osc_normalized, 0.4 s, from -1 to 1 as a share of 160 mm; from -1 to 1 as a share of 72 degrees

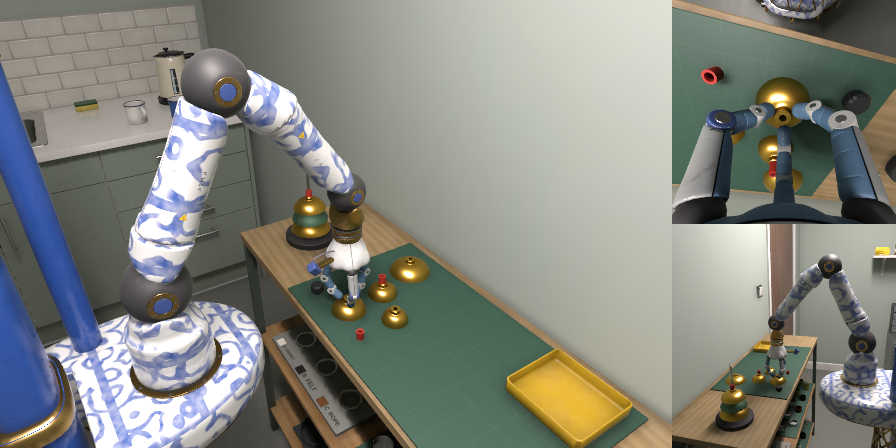R 428 -20 44, 0 0 -100, 39 92 0, 25, tips 0 -21 146, 17 10 146, -17 10 146. Base. Camera -52 -680 706, 49 71 -51, 81 -58 -3

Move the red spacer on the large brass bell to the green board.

[0.001, 0.000, 0.020, 0.000, 0.000, 0.000, 0.59, 0.000, 0.000, 0.000, 0.000, 0.000, 0.000, 0.000, 0.000, 0.000, 0.000, 0.000, 0.000]
